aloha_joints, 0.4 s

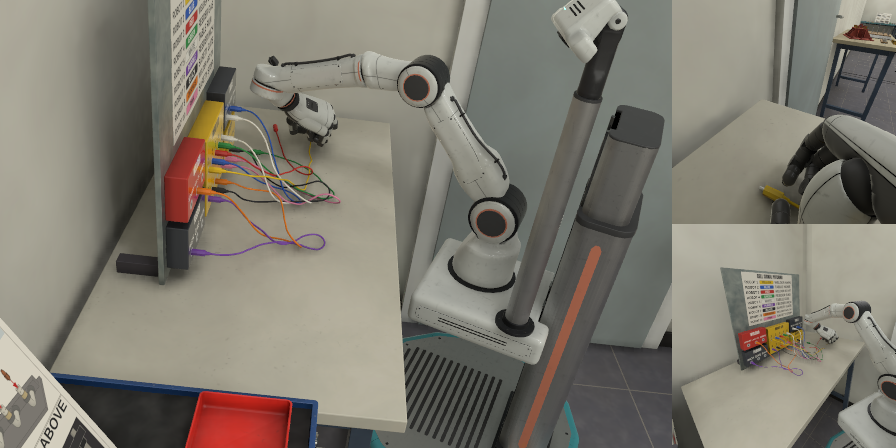R joints 1 35 75 -78 112 128, 658 -200 19, 26 -42 -87, -85 -52 0, 7, tips 25 46 155, 25 88 157, 8 61 105, -14 57 94, -30 55 85. Torso joints 310. Base. Camera -102 1474 918, 30 -78 -55, -90 -42 11
[0.011, 0.619, 1.315, -1.355, 1.960, 2.239, 0.05, 0.025, 0.046, 0.155, 0.025, 0.088, 0.157, 0.008, 0.061, 0.105, -0.014, 0.057, 0.094, -0.030, 0.055, 0.085, 0.310, 0.000, 0.000, 0.000]

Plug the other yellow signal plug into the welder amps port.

[0.021, 0.616, 1.335, -1.339, 1.918, 2.256, 0.05, 0.025, 0.046, 0.155, 0.025, 0.088, 0.156, 0.008, 0.062, 0.105, -0.014, 0.057, 0.093, -0.030, 0.055, 0.085, 0.310, 0.000, 0.000, 0.000]
